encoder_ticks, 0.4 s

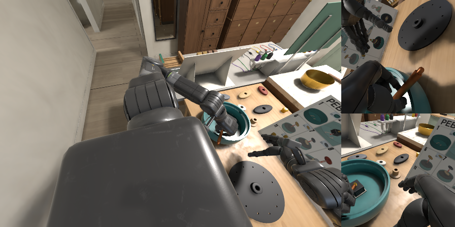R joints 72 21 -89 107 -134 51 -100, 402 120 137, -19 43 -88, 91 42 0, 96, tips 15 -12 123, 21 106 124, 4 106 125, -13 107 122, -28 104 102. L joints 7 70 -32 137 41 -54 12, 317 229 76, 12 12 -99, -70 71 0, 4, tips 15 -32 124, 16 -59 126, 6 -44 74, -10 -41 66, -21 -39 60. Torso joints 386. Base. Head 75 56. Camera 10 70 606, 14 53 -83, 96 -26 0
2869,2284,1032,3261,521,2629,913,96,15,-12,123,21,106,124,4,106,125,-13,107,122,-28,104,102,2125,2841,1680,3612,2520,1431,2180,4,15,-32,124,16,-59,126,6,-44,74,-10,-41,66,-21,-39,60,386,0,0,2048,2899,2689

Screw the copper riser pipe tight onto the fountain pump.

2869,2284,1032,3261,521,2629,913,96,15,-12,123,21,106,124,4,106,125,-13,107,122,-28,104,102,2125,2841,1681,3612,2520,1431,2180,0,16,-42,122,17,-48,122,6,-44,72,-10,-41,64,-21,-39,58,386,0,0,2048,2899,2689
